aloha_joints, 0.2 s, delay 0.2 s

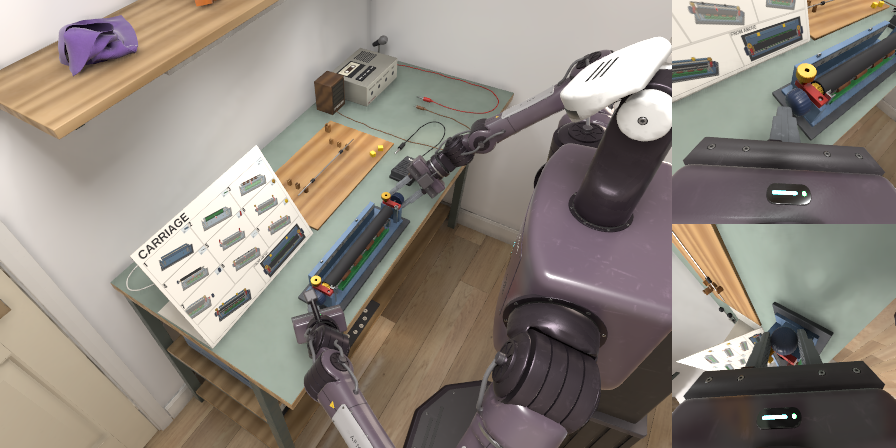R joints 85 96 -128 104 -4 17 6, 447 -389 65, 63 46 -63, -75 14 -64, 38. L joints 15 37 -39 102 -31 -21 -140, 522 29 59, 52 -63 -58, -77 -64 0, 0. Torso joints 754. Base. Camera 182 539 1032, 30 -59 -75, -92 -40 -5
[0.265, 0.637, -0.686, 1.787, -0.550, -0.374, -2.445, 0.00, 1.491, 1.675, -2.242, 1.823, -0.067, 0.303, 0.102, 0.35, 0.754, 0.000, 0.000, 0.000]

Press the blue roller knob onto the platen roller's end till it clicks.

[0.265, 0.637, -0.686, 1.787, -0.550, -0.374, -2.445, 0.00, 1.486, 1.666, -2.243, 1.837, -0.058, 0.285, 0.107, 0.00, 0.754, 0.000, 0.000, 0.000]
